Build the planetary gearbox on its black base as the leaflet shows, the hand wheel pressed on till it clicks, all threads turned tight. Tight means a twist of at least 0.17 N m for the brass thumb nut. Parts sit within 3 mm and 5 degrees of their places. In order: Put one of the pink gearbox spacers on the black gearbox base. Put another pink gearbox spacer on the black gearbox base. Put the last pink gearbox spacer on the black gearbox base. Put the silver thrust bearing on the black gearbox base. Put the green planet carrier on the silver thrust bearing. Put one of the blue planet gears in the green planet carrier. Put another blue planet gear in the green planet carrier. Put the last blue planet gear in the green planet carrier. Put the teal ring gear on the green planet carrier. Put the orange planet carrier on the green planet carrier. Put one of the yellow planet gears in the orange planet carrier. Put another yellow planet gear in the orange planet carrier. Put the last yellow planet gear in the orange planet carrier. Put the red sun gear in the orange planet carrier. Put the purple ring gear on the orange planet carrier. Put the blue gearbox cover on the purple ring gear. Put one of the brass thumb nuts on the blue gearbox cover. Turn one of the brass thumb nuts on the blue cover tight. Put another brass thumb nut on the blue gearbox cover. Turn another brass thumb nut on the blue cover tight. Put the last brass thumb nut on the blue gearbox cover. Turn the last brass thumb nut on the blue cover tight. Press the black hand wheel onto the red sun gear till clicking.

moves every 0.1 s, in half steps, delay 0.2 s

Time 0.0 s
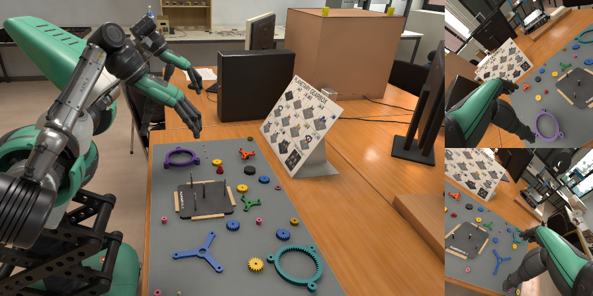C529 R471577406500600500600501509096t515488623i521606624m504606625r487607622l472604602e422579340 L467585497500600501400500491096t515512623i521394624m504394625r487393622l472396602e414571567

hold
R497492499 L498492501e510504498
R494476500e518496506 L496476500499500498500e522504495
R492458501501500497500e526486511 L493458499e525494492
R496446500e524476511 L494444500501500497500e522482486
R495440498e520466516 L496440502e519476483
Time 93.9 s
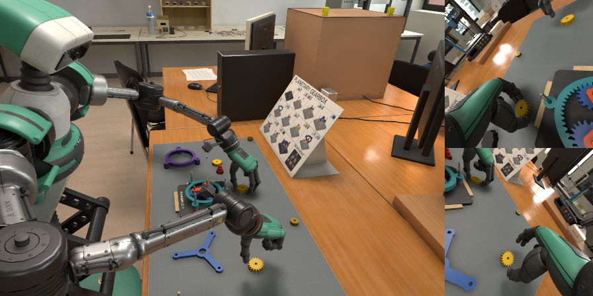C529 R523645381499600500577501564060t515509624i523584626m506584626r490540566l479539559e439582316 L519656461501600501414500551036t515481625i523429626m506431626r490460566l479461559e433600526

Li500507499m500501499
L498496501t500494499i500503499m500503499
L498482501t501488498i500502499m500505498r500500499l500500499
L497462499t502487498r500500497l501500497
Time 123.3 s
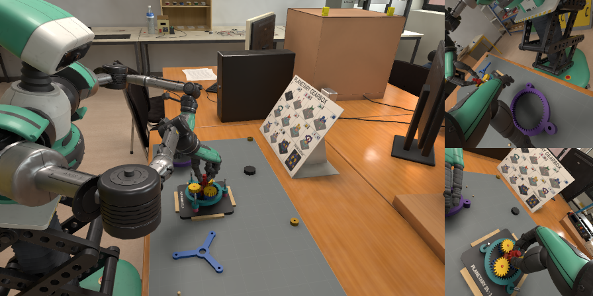C529 R489636446496600499583504555008t517534625i523560626m506555625r490543556l478542551e464579348 L462646507499600501525500597096t515532611i521375611m504374613r487374609l471379589e393590554

hold
hold
hold
R497502499499500492500
R496502500498500486500
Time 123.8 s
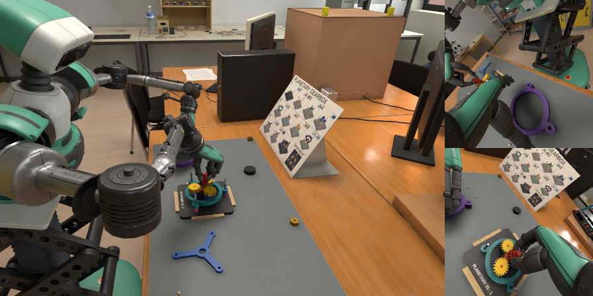C529 R489636446491600499583508556008t517534625i523560626m506555624r490543556l478542551e464579348 L462646507499600501525500597096t515532611i521375611m504374613r487374609l471379589e393590554

R494500500497498482500m500495497
R494500500496498484500
R496502500498498490500
hold
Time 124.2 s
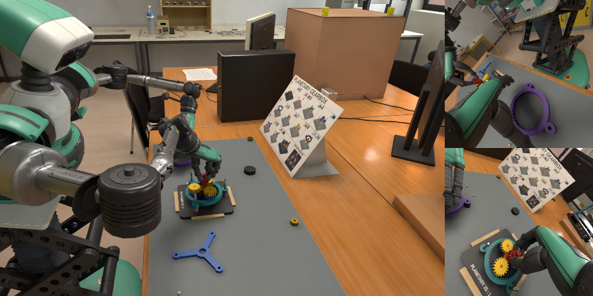C529 R488636446499600498583502556008t517534625i523560626m506555624r490543556l478542551e465579348 L462646507499600501525500597096t515532611i521375611m504374613r487374609l471379589e393590554

hold
hold
R499500498
R499504498501500502500
R500506500
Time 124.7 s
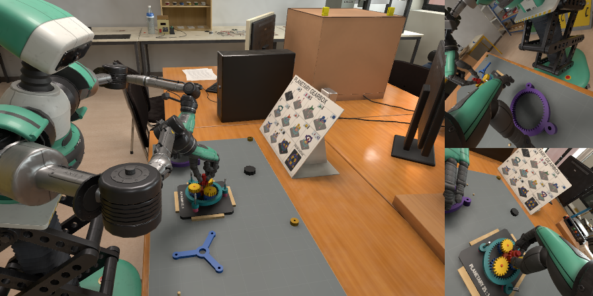C529 R488636446504600497582499557008t517534625i523560626m506555624r490543556l478542551e465579348 L462646507499600501525500597096t515532611i521375611m504374613r487374609l471379589e393590554

R500506500501500502500
R500504500
Rt500511497m500494497
hold
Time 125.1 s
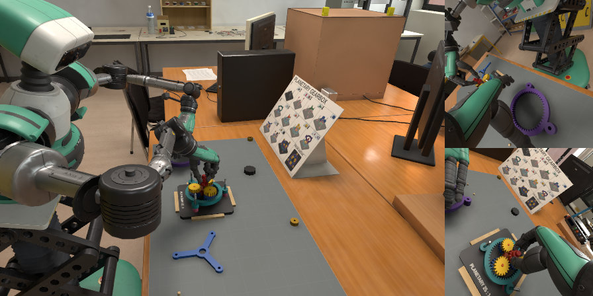C529 R488637446503600497582499557008t517534625i523560626m506555624r490543556l478542551e465579348 L462646507499600501525500597096t515532611i521375611m504374613r487374609l471379589e393590554

hold
R500500500500494500500
R500500500500488500500
R500504500502486499500
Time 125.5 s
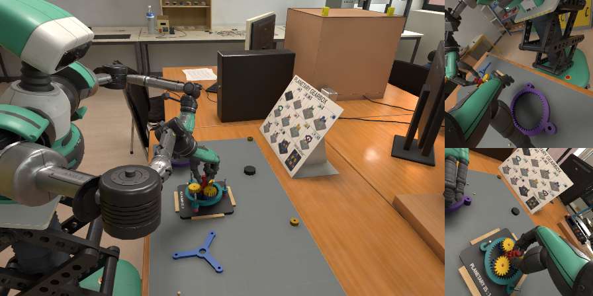C529 R488638446502600497582500557009t517533625i523560626m506555624r490543556l478542551e464580348 L462646507499600501525500597096t515532611i521375611m504374613r487374609l471379589e393590554

R500506500502486499500
R500512500500490500500
R499516498
hold
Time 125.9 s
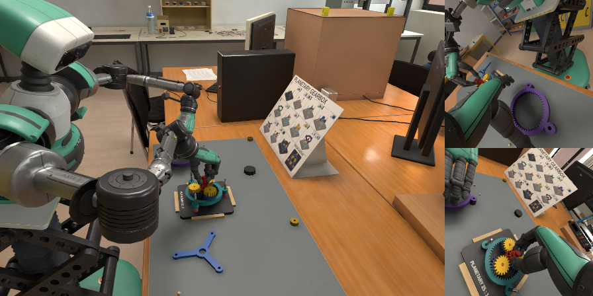C529 R488639446503600498577499564009t517533625i523560626m506555624r490543556l478542551e464580346 L462646507499600501525500597096t515532611i521375611m504374613r487374609l471379589e393590554

R500504500
R500500500
hold
hold
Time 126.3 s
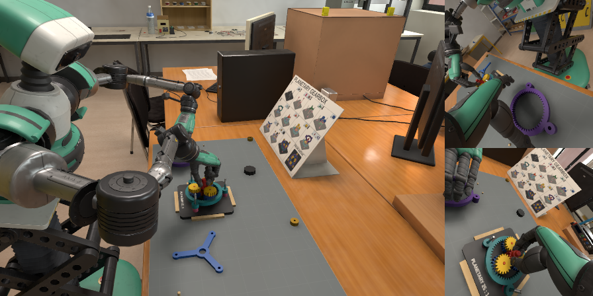C529 R488641446503600498576499566009t517533625i523560626m506555624r490543556l478542551e464581346 L462646507499600501525500597096t515532611i521375611m504374613r487374609l471379589e393590554

hold
Rt499505499i500497499m500497499 L499512498t500494503i500506504m500506504r500505504l501505505
R500498500t501500500i500499500m500499500 L497524497502498499500
Rt500499500i500501500m500501500 L497532497t500496503i500506504m500505504r500505504l501505505
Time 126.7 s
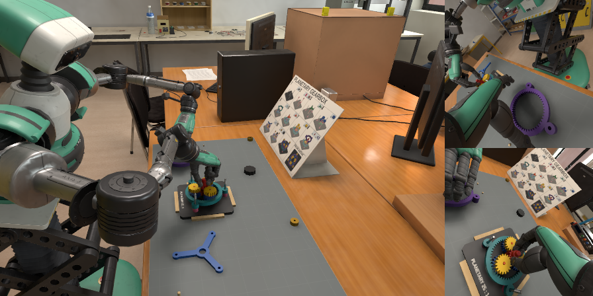C529 R488641446503600498576499566009t517533625i523560626m506555624r490543556l478542551e464581346 L462646507499600501525500597096t515532611i521375611m504374613r487374609l471379589e393590554

R500496500t500499500i499502500m500502500 L497530499t500499501i500504503m500505503r500505504l500505504
R500484500t499498500i500503500m500503500e500486500 L500528500i500504503m500505503r500505504l500505504
R498470496500498500500t500498500i500503500m500503500e498478494 L500522500t500499501i500504503m500505503r500505504l500505504
R499460483500492500500t499493500i500508500m500510501r500499502l501498502 L500512500t500496503i500504503m500504503r500506504l500505504
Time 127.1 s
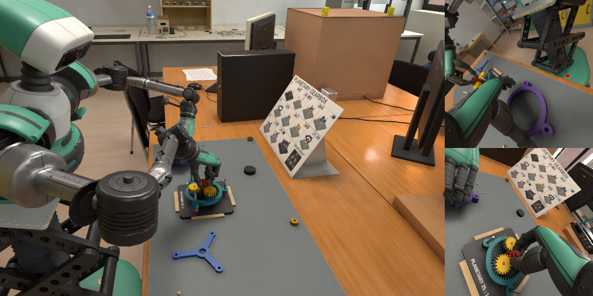C529 R488640446503600498576499566012t517531625i524561626m506556624r490543556l478542551e464581346 L461651507499600501524499597096t515526615i521382616m504381618r488380614l472386596e393591554

R503460466500482500500t499489499i500512500m500515501r500498506l500499503 L499504498t500495503i500505503m500504503r500507504
R506474452501466502500t498486499i500515500m500519501r500499505l501498505 Lt500495503i500505503m500504503r500507503l500506504
R506490441499454503500t499484499i500516499m500519500l500499504 Lt500495503i500501501m500505503r500507502l500506503
R509498433499448503500t499483499i500517499m500518500r500500502 Li500499500m500505503r500505501
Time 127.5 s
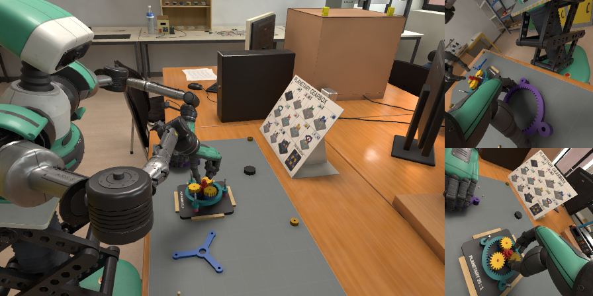C529 R488633442503600498571499570028t516524625i524570626m506566625r490541559l478541553e461577341 L461655507499600501524499597096t515523617i521387620m504387622r488388619l472393600e394592554

R509498429501446502500t500482500i500517500m500518500r500500502l500500502 Lt500495503m500506502r500503501l500501501
R507500425501444502500t500482500i500517500m500517500r500500502 Lt500496501i500504502m500502500l500498500
R507502425501444502500t500484499i500511500m500516500r500500502l501500502 L500498500t500491502i500508503m500503500
R508502431501444502500i500508499 L500484500t500486503i500510503m500504500r500503501
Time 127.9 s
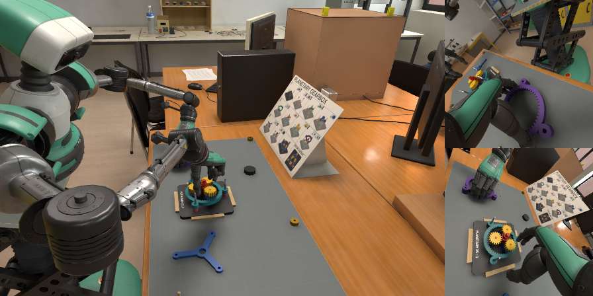C529 R490632429502600499542500591072t515504624i524591625m507590625r490541563l478540557e453577328 L461655507500600501524499597096t515519620i521387621m504390624r488394621l472398603e394592554

R507504434498444501500i500504499e481506482 L502466495t499486504m500506501
R507510430498444501500r500499501e489504489 L511446474499496498500t498488503m500507501r500504501
R507516425501446502500l500499501 L520436450498490501500
R506526422501444502500 L529434429498484501500e535492492
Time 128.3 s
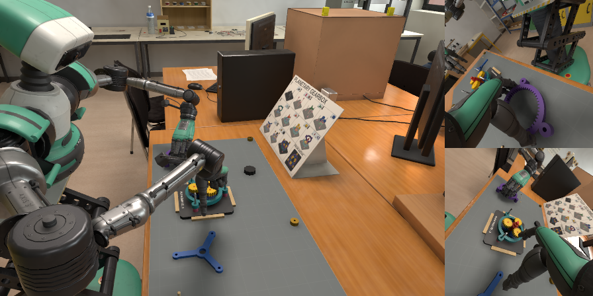C529 R491633414501600500503500600096t515488623i524605625m507606625r490541565l479540559e446580321 L461651506500600501524499597096t516516621i521389621m504390624r487394621l472399604e393591554

R508532421498444501500 L534438416500482500500e545492488
R507534425498444501500 L537448408500482500500e553496482
R505534435498446501500 L538460406500482500500
R506538448498458501500 L541474402499478498500
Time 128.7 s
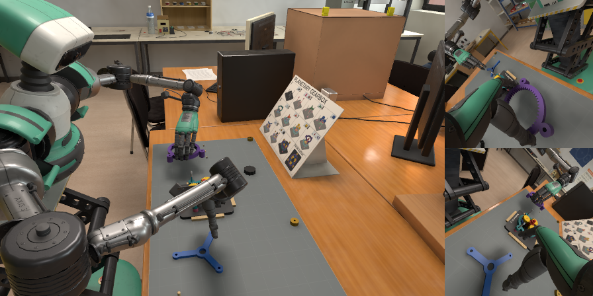C529 R493637398500600501464499593096t515488623i524606624m507606625r490540566l478539560e445582320 L467638493500600501514499599096t516516621i521389621m504390624r487394621l472399604e400589552

R503544460498470501500 L542488400499476498500t497489502i500509503
R501542476498484501500 L543496397499476498500
R501536491 L543498397499478498500e566502455
R501522497 L541500402499478498500e561498455
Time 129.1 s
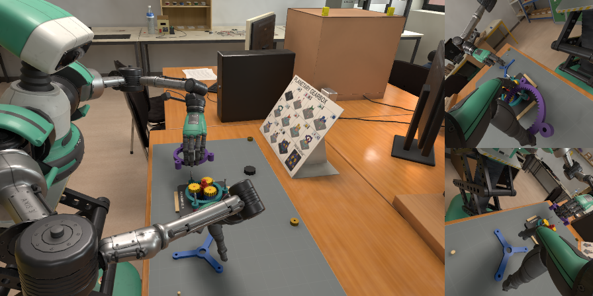C529 R494645387499600501438499578096t515488623i524606624m507606625r490540566l478539560e447585322 L476633472500600501499499600096t516516621i521389621m504390624r487394621l472399604e413591546

R500508500 L537500413497480499500e554500453
L526508437497486499500
L515512463499492498500
L505510487
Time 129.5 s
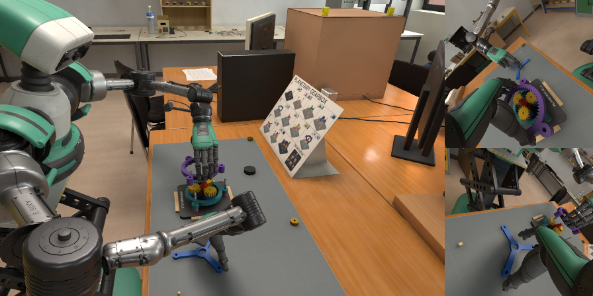C529 R494650385499600500436499577096t515488623i524606624m507606625r490540566l478539560e447586323 L485632452500600501484499599096t515516621i521389621m504390624r487394621l472399604e427591536

Lt497491502i499510504m501508502r501504501
hold
hold
hold
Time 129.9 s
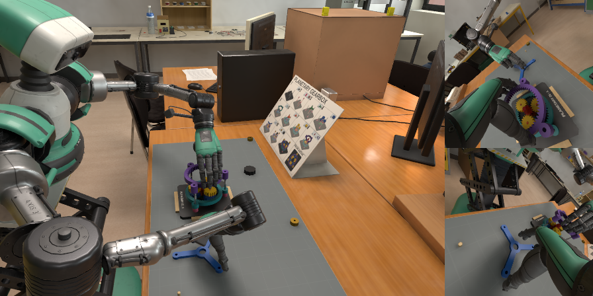C529 R494650385499600500436499577096t515488623i524606624m507606625r490540566l478539560e447586323 L487634447500600500480500598096t515516621i521389621m504390624r487394621l472398604e429592533

L502504499501498502500
L504508498502496506500
L502510499
L500508500
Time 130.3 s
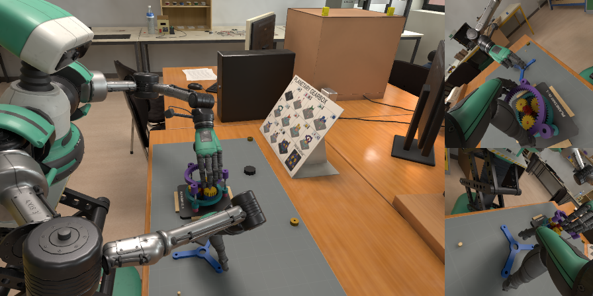C529 R494650385499600500436499577096t515488623i524606624m507606625r490540566l478539560e447586323 L487634447500600500480500598096t515517621i521389622m504390624r488394621l472398604e429592533

hold
hold
hold
L499518498
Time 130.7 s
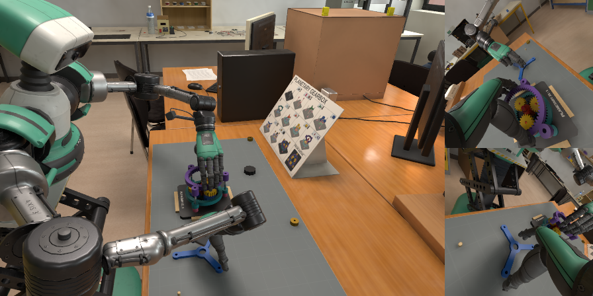C529 R494650385499600500436499577096t515488623i524606624m507606625r490540566l478539560e447586323 L487636447498600501479498598096t515517621i521389622m504390624r488394621l472398604e430592533

L499536498
L497542499t499490502m500507501
L500534500
L500520500
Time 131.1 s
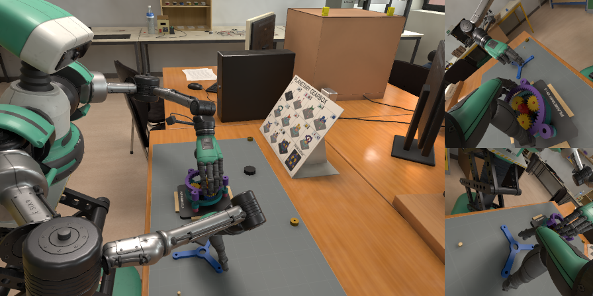C529 R494650385499600500436499577096t515488623i524606624m507606625r490540566l478539560e447586323 L487641447498600501479498598096t515517621i521389622m504390624r488394621l472398604e430594532

L500508500
hold
hold
hold
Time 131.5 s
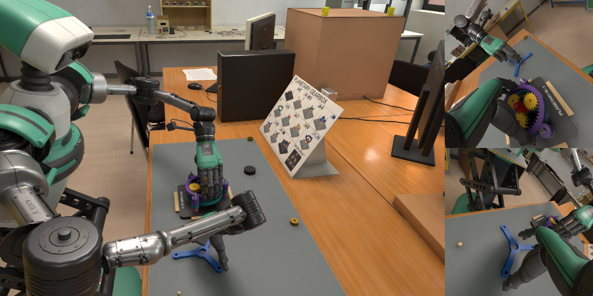C529 R494650385499600500436499577096t515488623i524606624m507606625r490540566l478539560e447586323 L487645447498600501479498598096t515516621i521389622m504390624r488394621l472398604e429596532

R500512500
R502522499
R502526499
R500522500
hold
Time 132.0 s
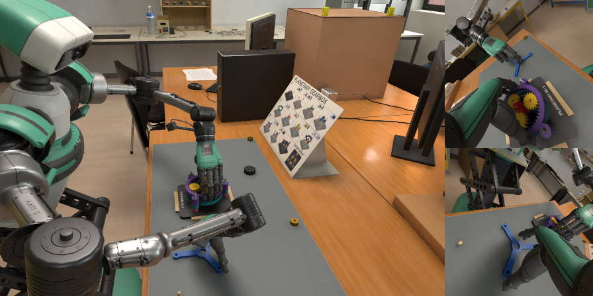C529 R494653385499600500436499577096t515488623i524606624m507606625r490540566l478539560e448587323 L487645447498600501479498598096t515516621i521389622m504390624r488394621l472398604e429596532

R500504500
hold
hold
Rt500507501i500497501m500497500 Lt499493502i499508503m500506501r501503501
Rt500510501i500495501m500495500 L500496500t500498501i500503501m500502501r500501500l500499500
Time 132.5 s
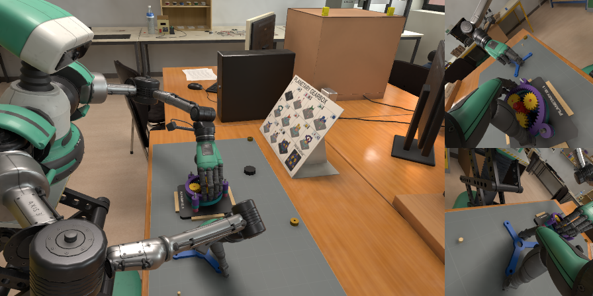C529 R494656385499600500436499577096t515488623i524606624m507606625r490540566l478539560e448588324 L487645447498600501479498598096t515516621i521389622m504390624r488394621l472398604e429596532

R499500498m500495500 Lt500501500i500499500m500499500r500499500
Rt500507500i500495500m500495500 L500496500t500500499i500498499m500498499r500498500
Rt500501500i500500501m500494500 L498484501t500500499i500498498m500498498r500497499l500498499
Rt500503500i500498500m500499500 L501466502t500502498i500497498m500497498r500497499l500498499
R500500500t500508501i500495501m500497501l501501499 L505448513500498500500t500505497i500494496m500494496r500493496l500494496e501472508
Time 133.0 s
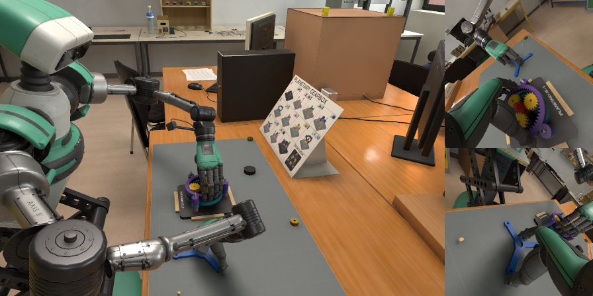C529 R494656385499600500436499577090t515497624i524601625m506602625r490540566l478539560e448588324 L487645447498600501479498598096t515519620i521388621m504389624r488393621l472398603e429596532

Rt499513501i499493501m500495501r500500497l501500497 L512440528500494500500t501509494i500491493m500490492r500488492l500486489
Rt500515501i499492502m500493501l501500497 L523456553500480500500t500507496i500493495r500488492
R498498501r500500497l501500497 L532482576500466500500t498504497i500496497
R499484503r500500497l501501497 L539498592500458500500t499502498m500499499l499496496
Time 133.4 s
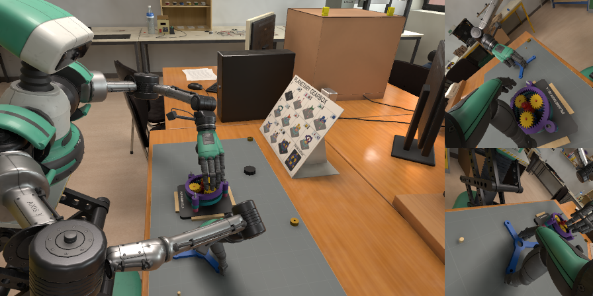C529 R494656385499600500436499577088t515498624i524601625m506602625r490540565l479539559e448588324 L488635450499600501477498597096t516524617i521382617m504382619r487385617l472391599e429592534

R500468504500502500500 L541500598500458500500t500501499
R496452517500510500500r500500497l500500498e497478493 L542498599502458499500
R492442534500520500500r500501497l500500498 L542498599501460497500t501501500e470486526
R490436559500532500500 L544500599501462497500
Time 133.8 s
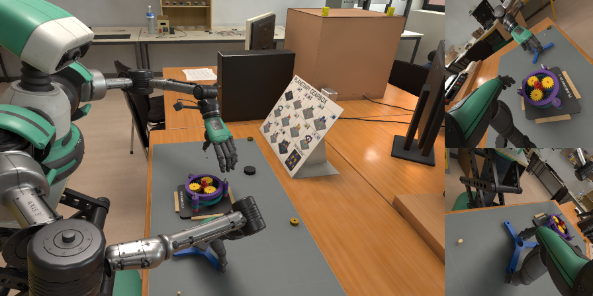C529 R494653386499600500436499577088t515499624i524601625m506601625r490540561l479540555e448587323 L496633468498600501451499587096t514527614i521378614m504378615r487378612l472384593e421590541

R487436577500542500500 L544504599500464500500
R485444587500546500500r500501498l500501498 L544508599500460500500
R484456591500546500500 L542512599502456499500
R484472589500550500500 L541516598502456499500
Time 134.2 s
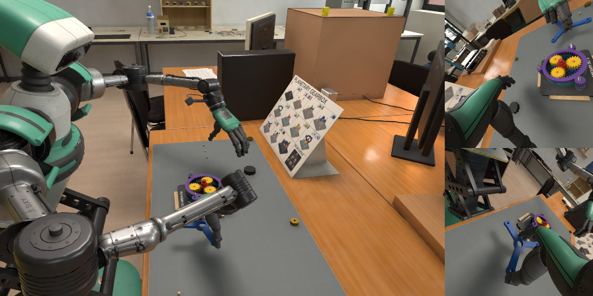C529 R492640397499600500454500589088t515499624i524601625m506601625r490541558l479540553e447583322 L505633489499600500429499570096t515528614i521378614m504378615r487378612l472384593e416588545

R483486588500554500500r500501499l500501499e511484511 L542518595501458497500
R482494590502554499500e516482517 L542518595501460497500
R483498594502554499500e528482531 L543516597502460499500
R482500592502552499500e534482540 L543516597502460499500
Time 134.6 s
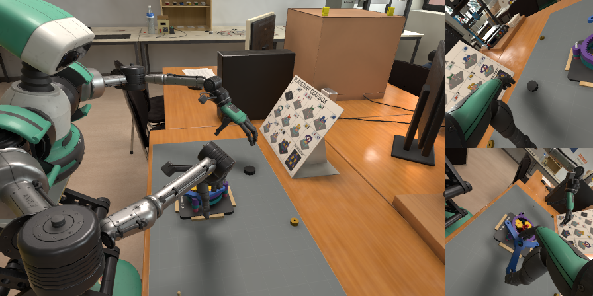C529 R489634415499600499489501599088t515499624i524601625m506601625r490542556l478541551e449580324 L514637509499600501411499545096t515528614i521378614m504378615r487378612l472384593e414589546

R485502582502546499500 L545520596502460499500
R489502561502534499500 L545516596501460497500
R491506536502520499500 L543516592501460497500e532498478
R497504514502510499500 L540516590502462499500e537496474
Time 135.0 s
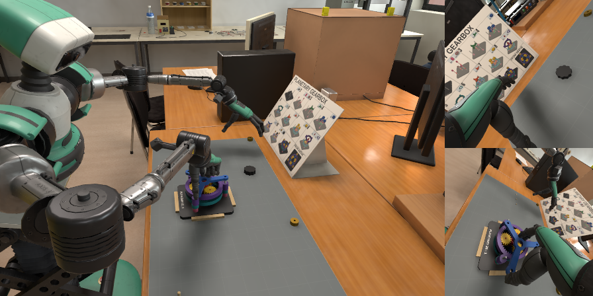C529 R486634434499600500525500597088t515499624i524601625m506601625r490542556l478542551e455577331 L523640530499600501401499517096t515528614i521378614m504378615r487378612l472384593e416589545

R499500503 L538514580502466499500e541498468
L525516554502476499500
R500498500 L516514528501488497500
L507510510502496499500
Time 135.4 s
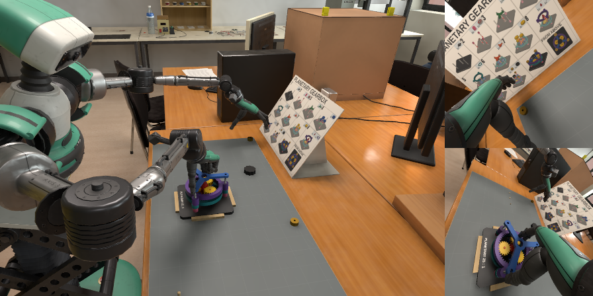C529 R485635439500600500535500594088t515499624i524601625m506601625r490542556l478542551e458576334 L531644549499600501401499490096t515528614i521378614m504378615r487378612l472384594e424589539

hold
L499498498
hold
hold
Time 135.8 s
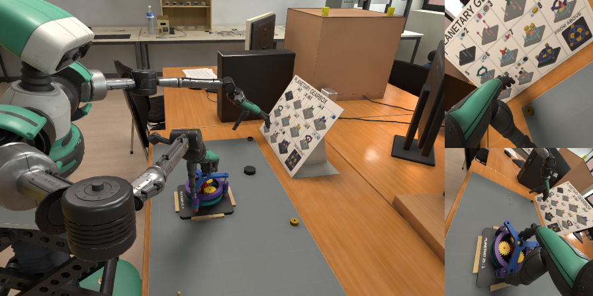C529 R485635439500600501534500594088t515499624i524601625m506601625r490542556l478542551e458576334 L533646553499600502401500484096t515528614i521378614m504378615r487378612l472384594e427590537

hold
hold
R499500498
hold
R499500498
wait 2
Li500501500
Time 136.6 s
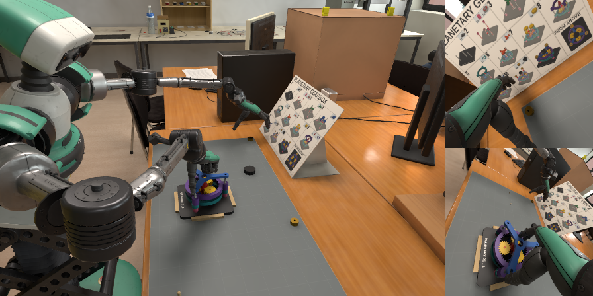C529 R485635439500600501534500594088t515499624i524601625m506601625r490542556l478542551e457576334 L533646553499600502401500484096t515528614i521378614m504378615r487378612l472384594e426590537

Lt500498501i500503502m500501501r500502500
Lt500494505i501507506m501505504r500524506l500504503
Lt500489507i502512508m502510507r500563495l503539513
Lt502487507i502513507m502513508r502573468l506569495
Lt501490504m501511506r503551451l506566464
Lt500494502i501504502r502518462l504534455
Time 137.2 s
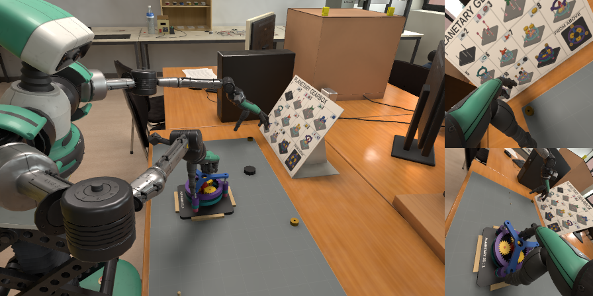C529 R485635439500600500534500594088t515499624i524601625m506601625r490542556l478542551e457576334 L533646553499600502401500484096t515520620i523388621m505385621r487426614l474410607e426590537

Lr501503486l501507473
Lr500500498l501500493
Lr500500498l501500498
Rt502513501r499501500 Ll501500498
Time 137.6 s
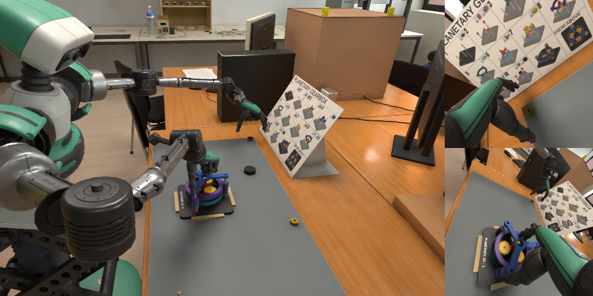C529 R485635439500600500534500594088t515499624i524601625m506601625r490542556l478542551e457576334 L533646553499600502401500484096t516512623i524394624m506394625r490459569l478462563e426590537

hold
Lr500500499
Ll500500499
hold
Rt499514501
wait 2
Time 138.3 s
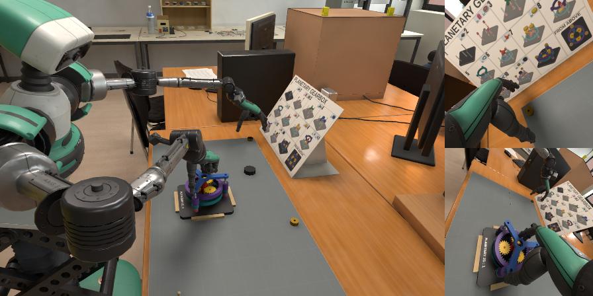C529 R485635439500600500534500594088t516498624i524601625m506601625r490543556l478542551e457576334 L533646553499600502401500484096t515512623i524394624m506394625r490459567l479461560e426590537

hold
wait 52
R500500500 Lt500498501i500502501m500501500
R500506500499500498500 L500498500t500488502i500510501m500507500
R498512501 Lt500482501i500515501m500512500
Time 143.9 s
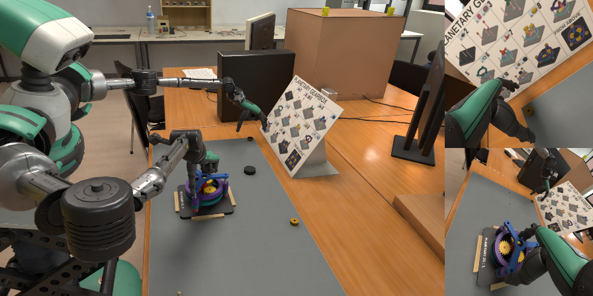C529 R485635439500600500534500594088t515498624i524601625m506601625r490543556l478542551e457576334 L533646553499600502401500484096t515512623i524394624m506394625r490459567l479461560e426590537

R498514501 L500496500i500512500m500513500
R500512500 Lt499489500i500511500m501513500
R500508500 L500498500t499492500i500512500m501512500
Lt500492500i500511500m500512500
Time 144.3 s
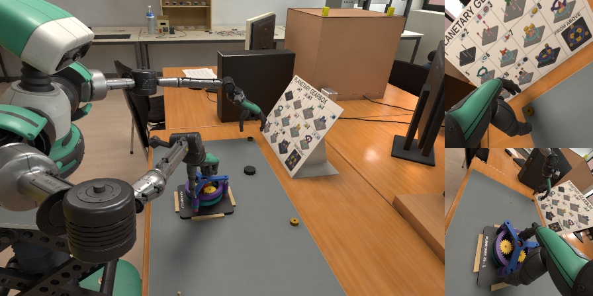C529 R485637439501600500534500594088t515498624i524601625m506601625r490543556l478542551e458577334 L533645553499600502401500484071t516495624i524410625m506407625r490459567l479461560e427589537

Lt500494500i500505500m500505500
Lt500496500i500503500m500505500
Li500502500m500501500r500500499l500499499
Lt500499500i500501500m500502500
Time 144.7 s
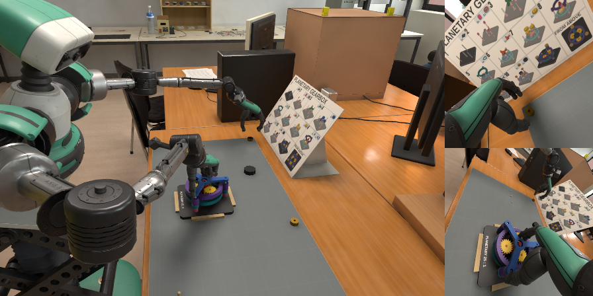C529 R485638439500600500534500594088t515498624i524601625m506601625r490543556l478542551e458578335 L533645553499600502401500484051t515486624i524421625m506419625r490459567l479461560e427589537

R500500500 Lt500498500i500502500m500501500
R497510499 Lt500499500i500499500
R497518499502498499500 Li500499500m500501500
R497514499 Lt500501500i500499500
R499512498
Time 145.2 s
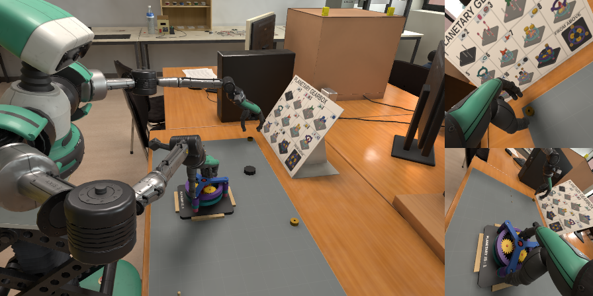C529 R485639439501600501534499594088t515498624i524601625m506601625r490543556l478542551e458578335 L533645553500600502401500484047t515484624i524422626m506422625r490459566l479461559e427589537

hold
hold
hold
hold
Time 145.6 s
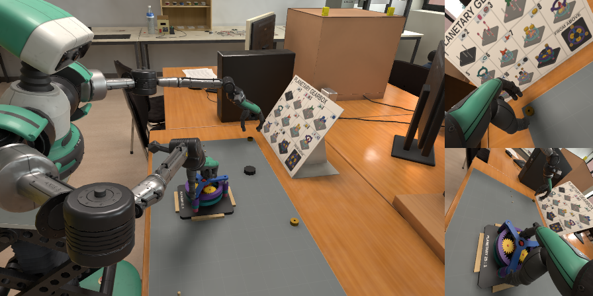C529 R485640439501600502533498594088t515498624i524601625m506601625r490543556l478542551e457579334 L533645553500600502401500484047t515484624i524422625m506422625r490459566l479461559e427589537

hold
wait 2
R500498500
R500490500
hold
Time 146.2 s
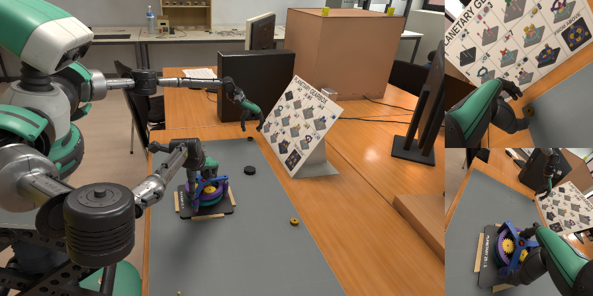C529 R485640439501600502534498594088t515498624i524601625m506601625r490543556l478542551e457579334 L533645553500600502401500484048t515484624i524422625m506422625r490459566l479461559e427589537

R499494498
hold
hold
hold
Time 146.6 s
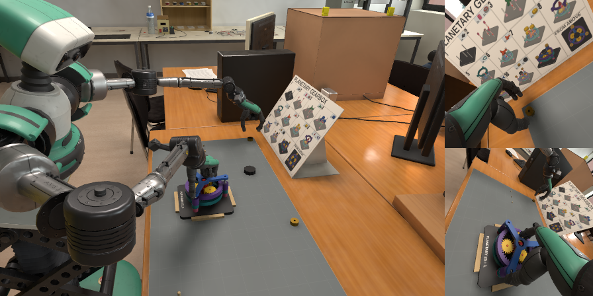C529 R485639439501600501533499594088t515498624i524601625m506601625r490543556l478542551e457578334 L533645553499600502401500484048t515484624i524422625m506422625r490459566l479461559e427589537

R501502502495502504500
R503506503493502509500e511490517
R502512504493500509500
R501516502
R500514500
